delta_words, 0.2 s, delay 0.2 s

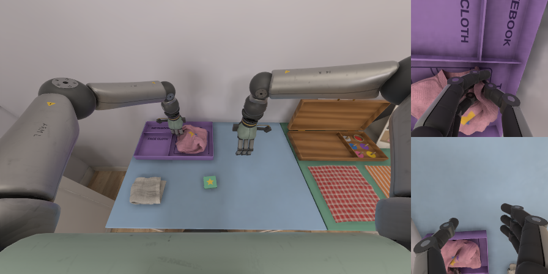R 169 534 376, -1 100 0, -1 0 -100, 79, tips 0 -49 145, 23 48 147, 0 48 147, -23 48 146. L -157 619 529, 0 98 18, 0 -18 98, 0, tips 0 7 145, 23 10 141, 0 -11 149, -23 3 144. Base. Head 0 52. Camera 1444, 0 79 62, 100 0 0

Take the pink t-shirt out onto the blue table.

R right 0 open 1t500500500i500500500m500500500r500500500 L up 4 near 1t500474484i500503498m500521490r500508496 B500500500
